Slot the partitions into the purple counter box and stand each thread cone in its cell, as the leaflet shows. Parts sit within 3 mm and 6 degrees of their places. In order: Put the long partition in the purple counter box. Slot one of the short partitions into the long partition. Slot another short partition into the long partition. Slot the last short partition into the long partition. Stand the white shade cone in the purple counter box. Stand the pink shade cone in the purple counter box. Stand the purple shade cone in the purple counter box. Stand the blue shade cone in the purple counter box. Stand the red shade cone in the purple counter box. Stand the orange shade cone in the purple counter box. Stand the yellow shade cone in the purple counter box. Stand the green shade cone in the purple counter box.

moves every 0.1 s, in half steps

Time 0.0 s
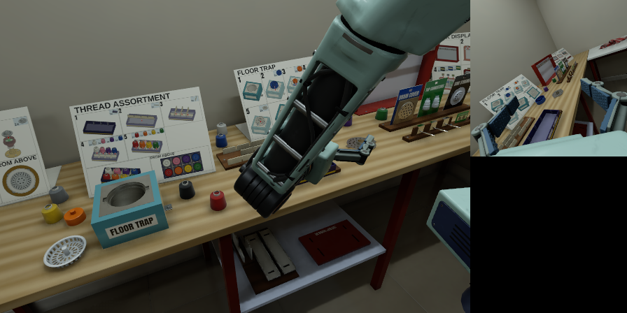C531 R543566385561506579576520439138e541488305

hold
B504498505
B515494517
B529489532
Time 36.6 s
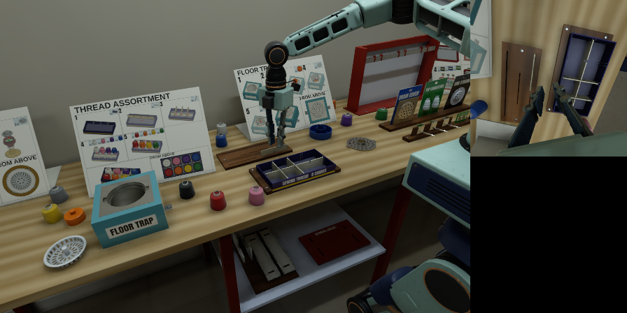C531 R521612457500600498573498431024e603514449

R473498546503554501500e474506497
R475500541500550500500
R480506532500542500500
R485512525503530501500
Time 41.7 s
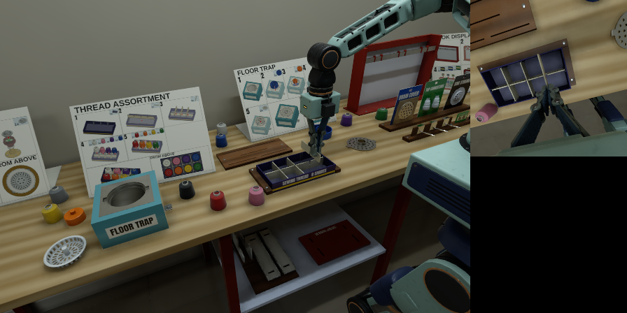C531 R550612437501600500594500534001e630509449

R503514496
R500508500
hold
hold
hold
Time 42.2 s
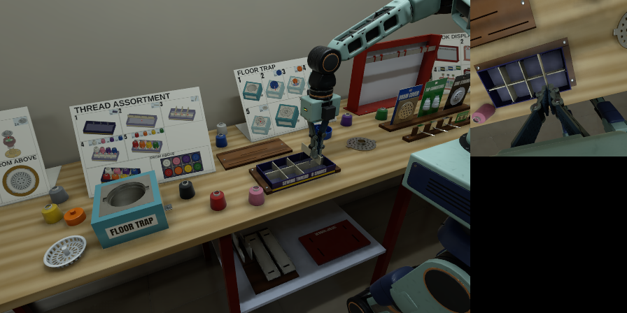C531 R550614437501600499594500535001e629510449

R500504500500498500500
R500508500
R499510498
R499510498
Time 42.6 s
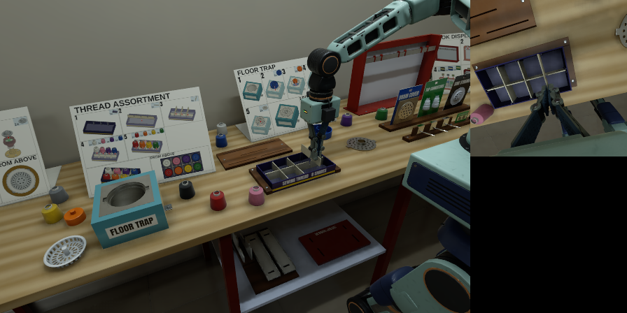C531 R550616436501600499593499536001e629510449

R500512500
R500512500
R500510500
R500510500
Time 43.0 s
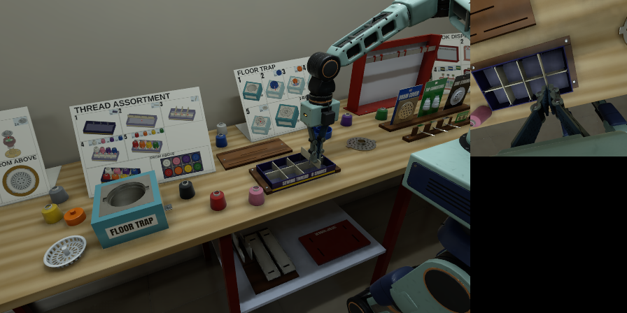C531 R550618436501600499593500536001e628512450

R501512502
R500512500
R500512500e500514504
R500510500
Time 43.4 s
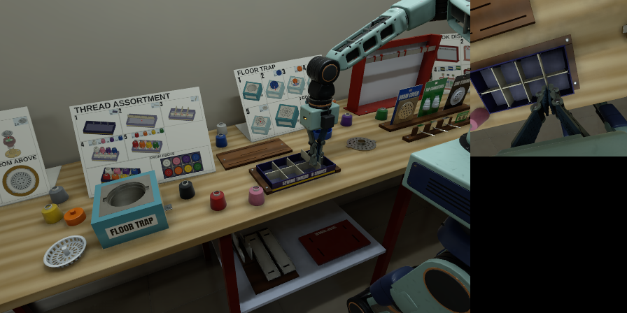C531 R550621436501600499593500536001e628513450

R500510500
R500512500
R500512500
R500510500
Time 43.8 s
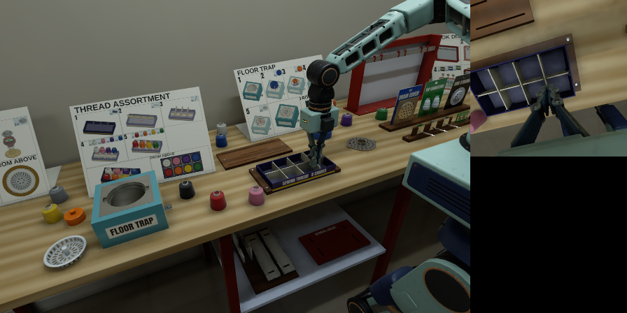C531 R550623437501600499593499536001e627515451

R500510500
R500512500
R500512500
R500510500
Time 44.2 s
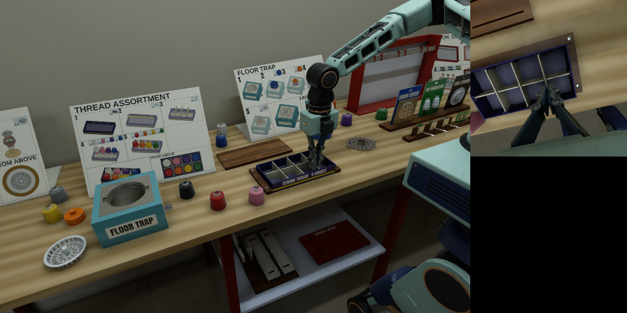C531 R550625437501600499593500536001e627516451

R500500500
hold
hold
hold
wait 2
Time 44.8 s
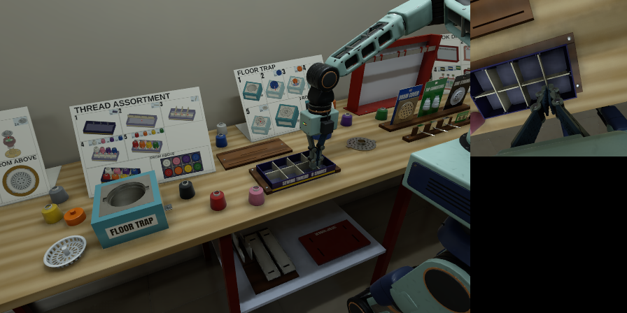C531 R550625436501600499593500536001e627516451

R500500500499500498518
hold
hold
hold
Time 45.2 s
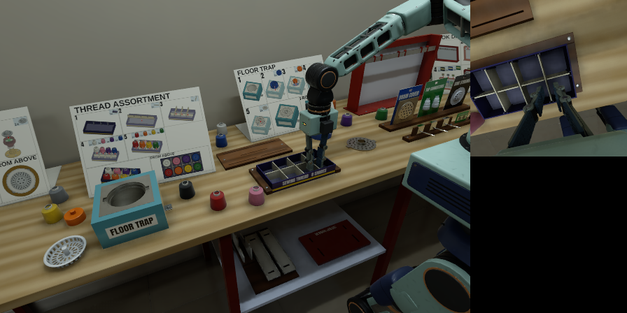C531 R550625436501600499593499536024e626516451

hold
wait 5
R500476500
R500450500
R502426499e520460486
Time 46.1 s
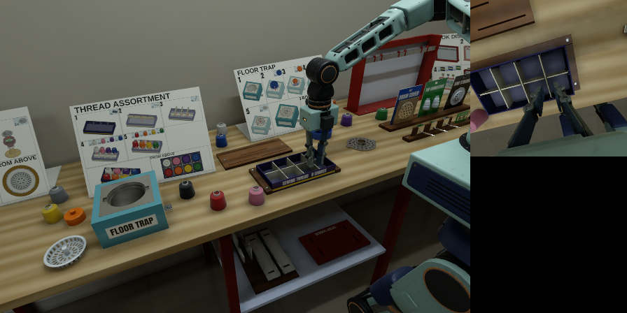C531 R550620437501600499593499536024e627512450

R500410500e523456483
R496400500500500500500e521450479
R484400499501500502540e507448477
R449428500509500505540e469460486
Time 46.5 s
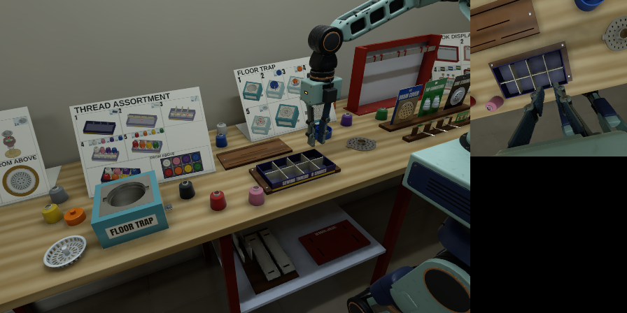C531 R549599436500600500593500536024e631502446

R413460508516498506540e430478497
R399486530519496509536e421492502
R407496557522498510500e432502501
R415498573522498510500e441508501
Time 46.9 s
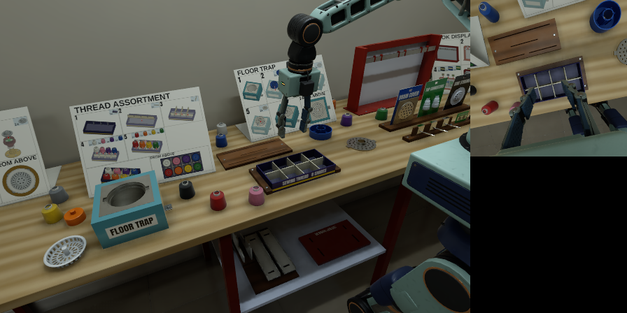C531 R530594443495599514593500538068e616499445

R418500580520498510500e448512502
R422500583521498512500e454514502
R426500583523498511500e456516501
R427500585523498511500e456518501
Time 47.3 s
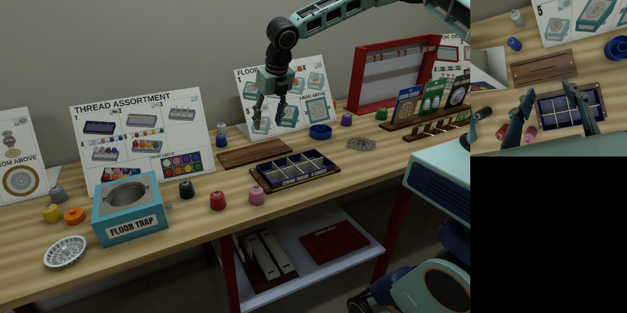C531 R513594460488595528592500539068e605502446

R428500587523498511500e458520500
R432500590523496511500e458524500
R432500591523496511500e458528500
R435500592523498511500e460528499
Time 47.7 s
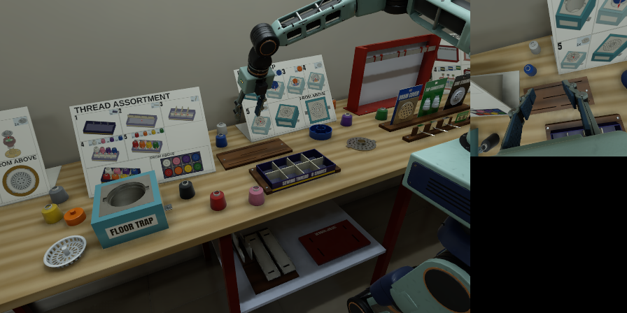C531 R497594479481589542591501541068e595508446

R438500593523498511500e459530497
R439500595523498511500e456536496
R439502592522498510500e455542494
R444514588520498510500e455548494
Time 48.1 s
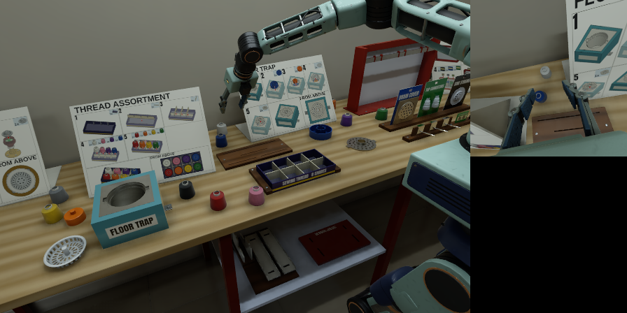C531 R483594499475580554591500542068e585516444

R448528582518498509500e454552491
R458546566514498507500e460560490
R471556551511498506500
R483558534
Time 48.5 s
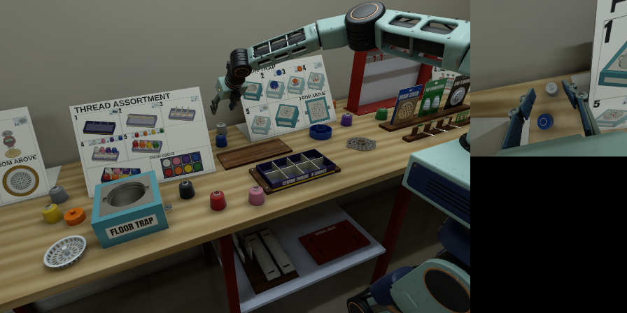C531 R474602513470573561590500543068e575528442

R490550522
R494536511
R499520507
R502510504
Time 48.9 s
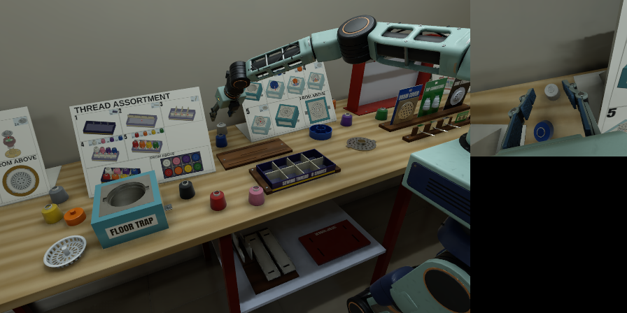C531 R473610516470572562590500544068e572534441

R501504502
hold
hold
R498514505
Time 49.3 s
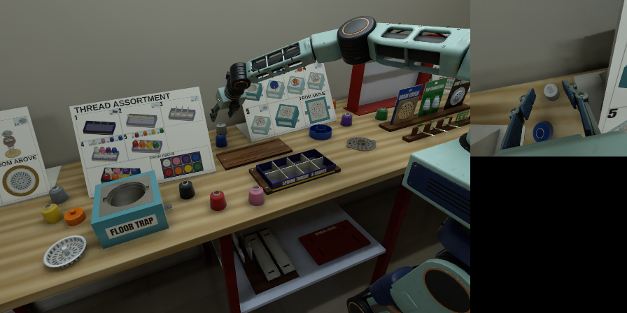C531 R473611516469572562590501544068e572535441

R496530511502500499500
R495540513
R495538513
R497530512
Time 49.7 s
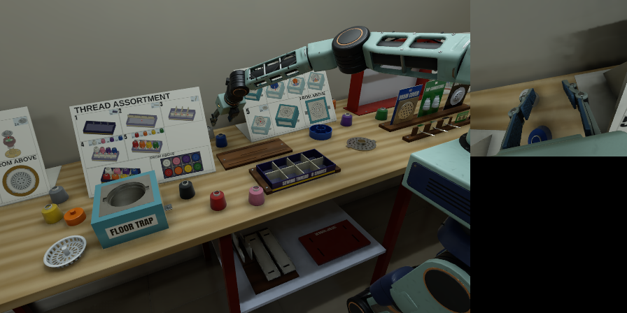C531 R472618519470572563590500543068e568541439

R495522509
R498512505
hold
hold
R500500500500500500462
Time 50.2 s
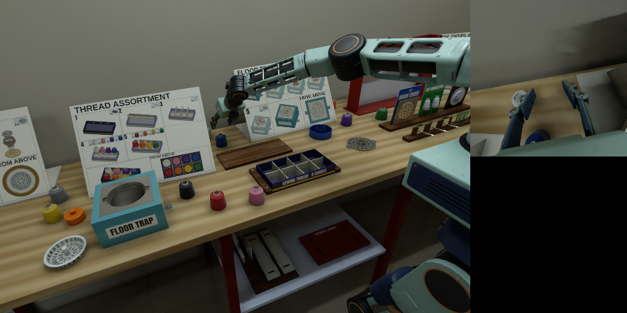C531 R471621520470572563590500544068e566544437

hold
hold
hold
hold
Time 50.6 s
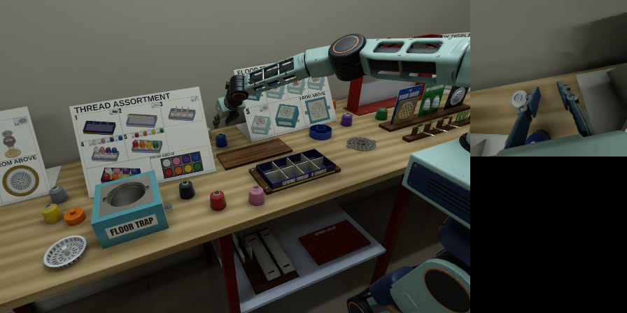C531 R471621520470572563590500544044e566544437

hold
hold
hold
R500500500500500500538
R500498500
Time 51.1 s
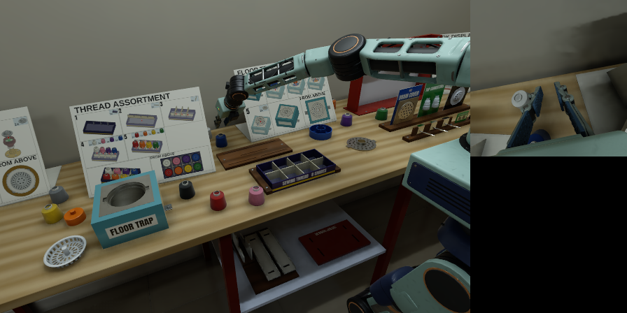C531 R471621520470572563590500544036e566544437

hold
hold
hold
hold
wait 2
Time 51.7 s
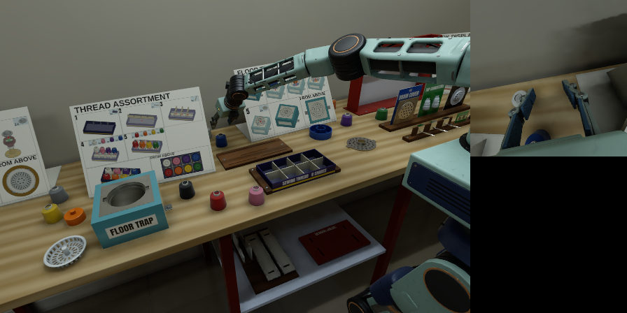C531 R471621520470572563590500544068e566544437

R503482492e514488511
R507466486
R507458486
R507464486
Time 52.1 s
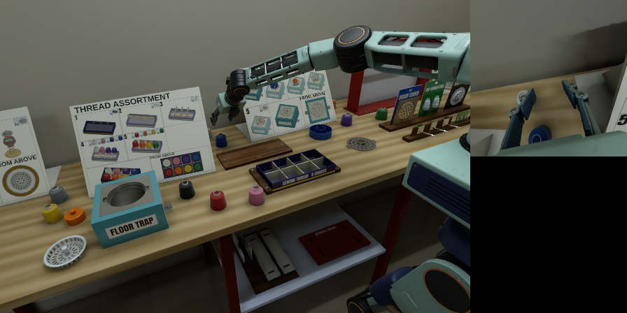C531 R472615518470572563590500544068e570539440

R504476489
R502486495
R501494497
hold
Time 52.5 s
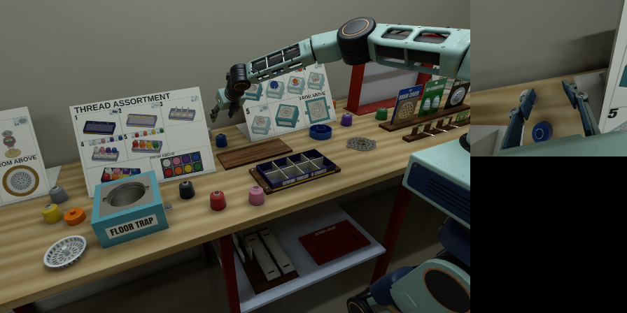C531 R473611516470572563590500544068e572535441

hold
hold
R490500493500494500500
R480500490501488502500
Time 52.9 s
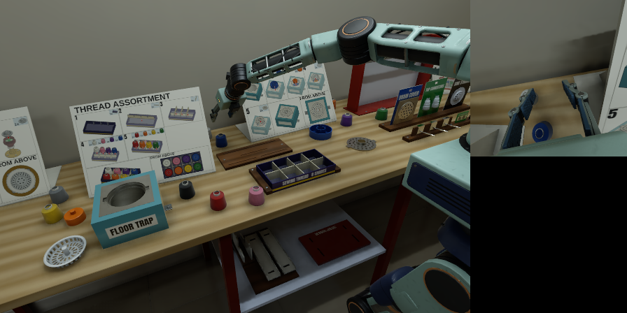C531 R473611516469572563590500544068e572535441

R474498488501484502500
R474500486503480501500
R472500487503480501500
R472500487501480502500
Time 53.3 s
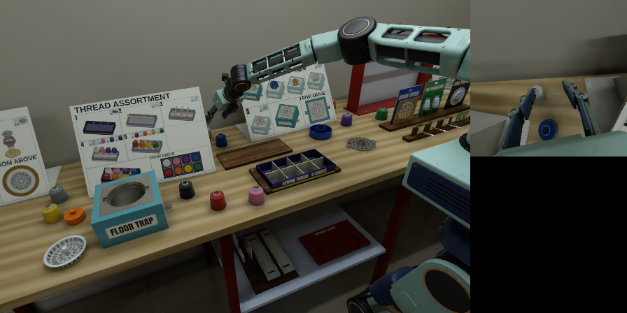C531 R467611514461571559583500555068e572535441

R472498487501480502500e506512504
R474498488501482502500
R477500489501484502500
R480498490503486501500
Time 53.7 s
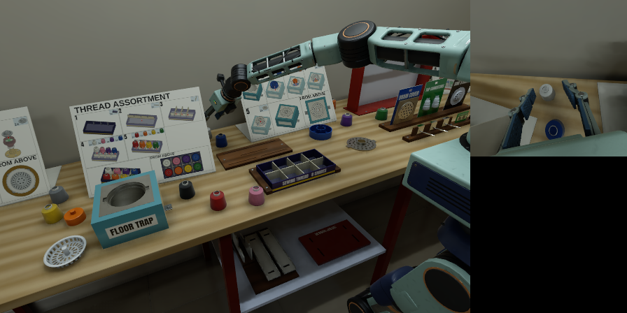C531 R461611511453570553575500566068e572537441

R485500492501490502500
R491500495500494500500
R495500498500496500500
R497500499
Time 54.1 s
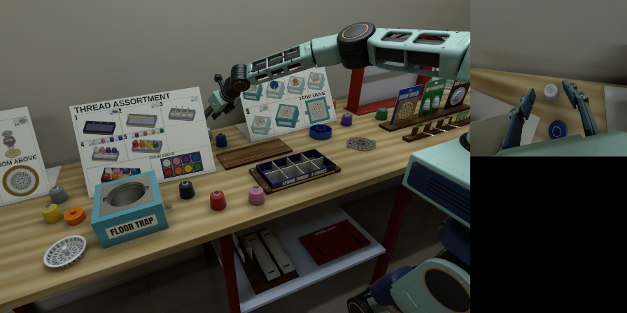C531 R458611509449570550570500571068e572538441

hold
hold
R495516504
R490530511
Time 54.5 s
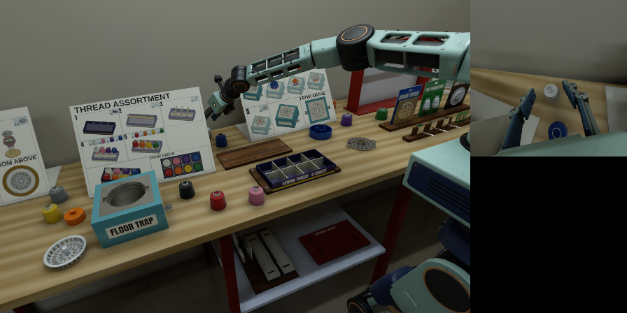C531 R458613510449570550570500572068e571539441

R485538511
R485536511
R489530510
R493524508
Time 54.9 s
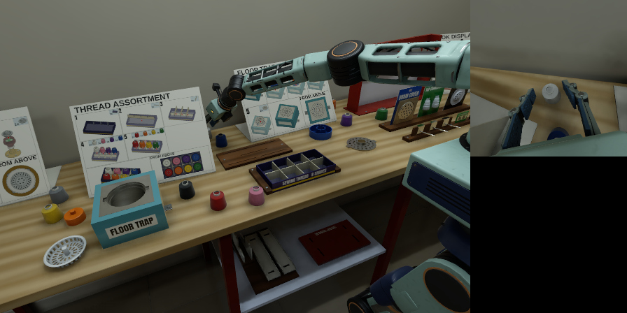C531 R455620512449570550570500572068e565547436

R496512506
hold
R500500500
R500500500501500502462
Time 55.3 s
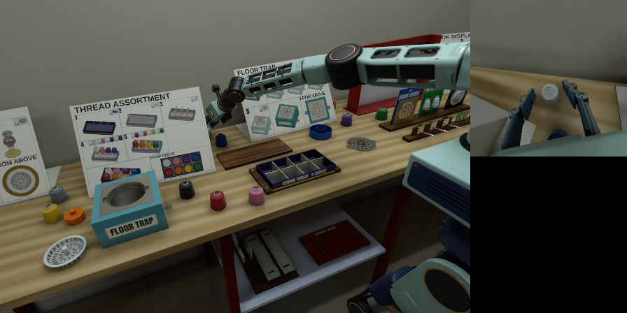C531 R455621513449570550570500572068e563549434

hold
hold
hold
hold
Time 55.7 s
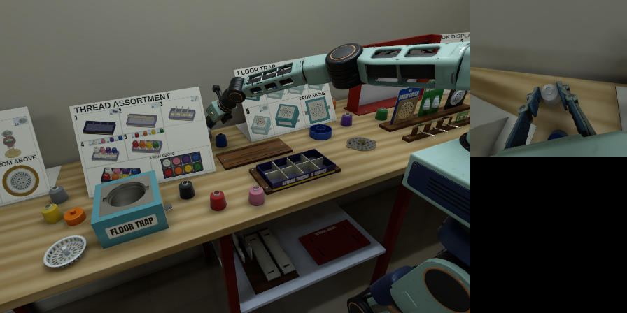C531 R455621513448569550570500572041e564549435

hold
hold
hold
hold
hold
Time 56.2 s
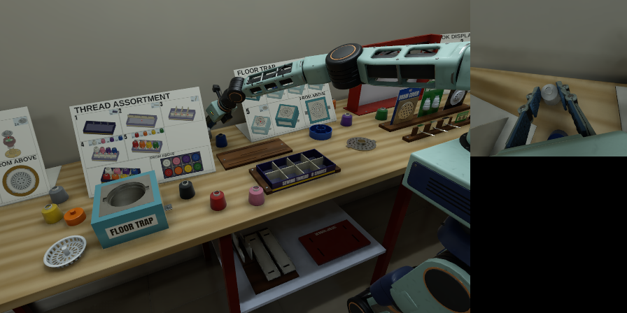C531 R455621513448569550570500572040e564549435

R502478499
R501452497
R505424496499502498500e524452518
R511416486
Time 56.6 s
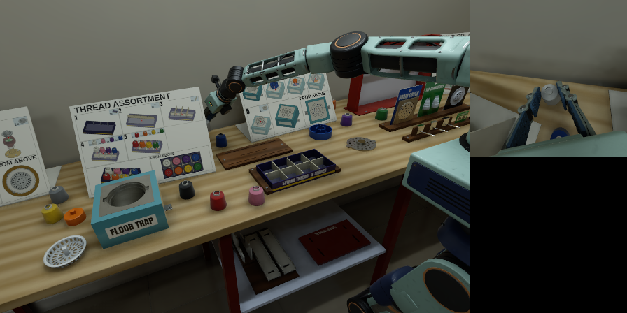C531 R455610512449569551570500571040e567542438

R529432462500504500500
R548460438500506500500e567418535
R561484423499506498500e569432529
R567496416496508497500e560442520
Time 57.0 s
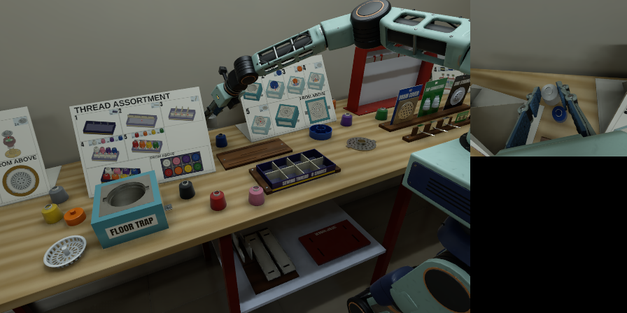C531 R466601498451569553573500568040e580526444

R568504413497508499500e552448513
R567504411499508498500e544458508
R567504411498510496500e537464505
R565502412496510497500e529468502
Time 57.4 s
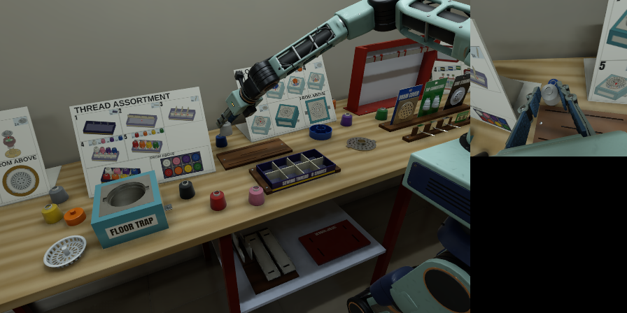C531 R480602479454569556578500563040e590516447

R565500412497508499500e527472501
R567502411499508498500e522478501
R567502411499510498500e513482499
R567502411499510498500e505484496
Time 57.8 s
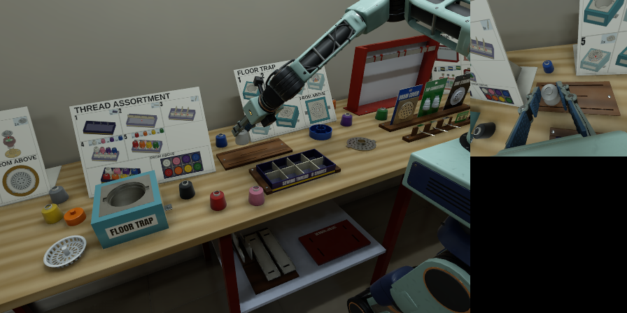C531 R495602460458569559581500558040e595511447

R565502412499510498500e500486496
R565502412499510498500e493490494
R562506416499510498500e487494495
R558510422499508498500e480500494
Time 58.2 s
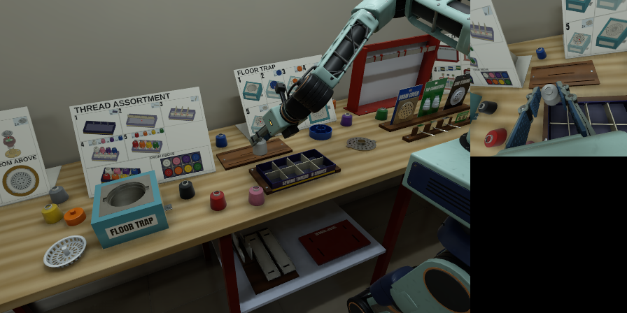C531 R507602443461569561585500553040e595509446

R542522443499506498500e474514497
R522538467e474528501
R507538488499502498500
R502524495
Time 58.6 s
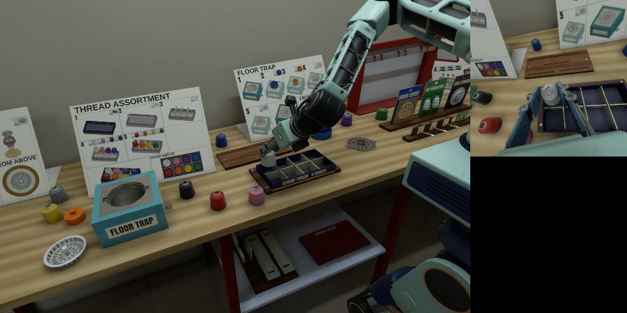C531 R513609435464569562586500551040e590513446

R501510497
R500504500
hold
hold
hold
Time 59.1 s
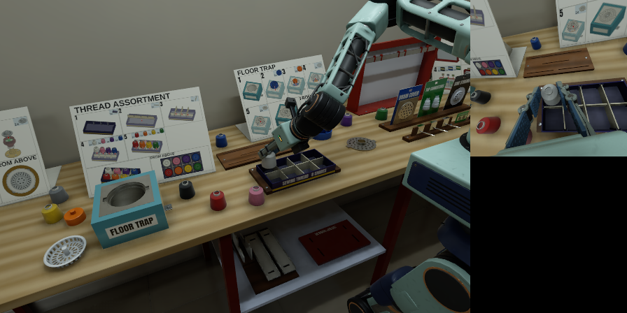C531 R513610435464570562586500551040e590514446

R497512504
R496526506
R497536504e491530504
R500538500e491534504
